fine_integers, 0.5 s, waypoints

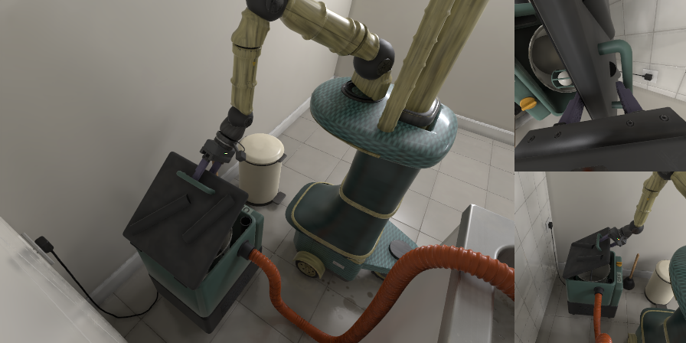R 353 472 695, 18 65 -74, 1 75 66, 56. Camera -111 892 1335, 38 -60 -71, -82 -57 4
35258,47246,69458,1016,27843,10540,5633

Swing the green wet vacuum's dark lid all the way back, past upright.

35344,56711,78049,999,27716,10762,5565
